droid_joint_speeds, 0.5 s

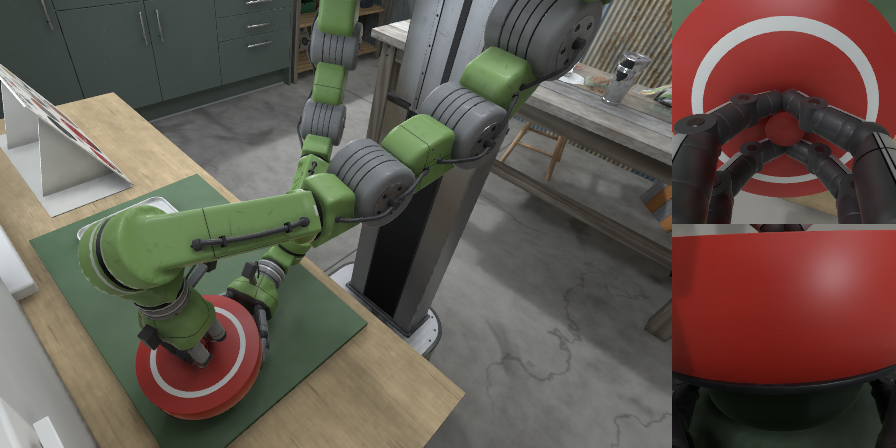R joints -34 -15 30 59 61 17 23, 574 67 52, 92 34 -17, 35 -94 0, 126, tips 18 -73 146, 18 73 146, -18 67 147, -18 -67 147. L joints -10 40 21 40 130 142 66, 611 80 128, -17 -7 -98, -34 94 0, 0, tips 19 5 146, 18 -7 145, -18 -5 146, -18 7 145. Torso joints 691. Base. Camera 732 413 691, -57 -47 -68, -70 70 11

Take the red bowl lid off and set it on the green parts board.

[0.00, 0.02, -0.05, 0.01, -0.04, 0.00, 0.04, 0.09, 0.000, 0.000, 0.000, 0.000, 0.000, 0.000, 0.000, 0.000, 0.000, 0.000, 0.000, 0.000, 0.00, 0.00, 0.06, -0.02, -0.05, 0.07, -0.05, 1.00, 0.000, 0.000, 0.000, 0.000, 0.000, 0.000, 0.000, 0.000, 0.000, 0.000, 0.000, 0.000, 0.000, 0.000, 0.000, 0.000]
